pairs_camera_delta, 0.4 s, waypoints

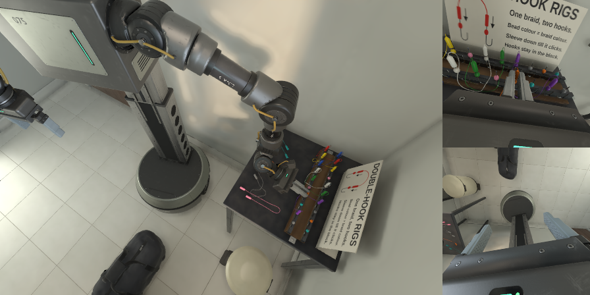R -519 -55 622, 3 49 87, -97 -21 15, 110. L 332 179 857, 81 59 3, -53 74 -41, 8. Base. Camera 1689, -3 -49 -87

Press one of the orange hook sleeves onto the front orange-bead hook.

R: position x=+0 y=+0 z=+0 | L: position x=+0 y=+1 z=+1 rotation rx=+0.1 ry=-0.6 rz=+0.3 grip=+10 | base forward=+0 left=+0 turn_left=+0.0
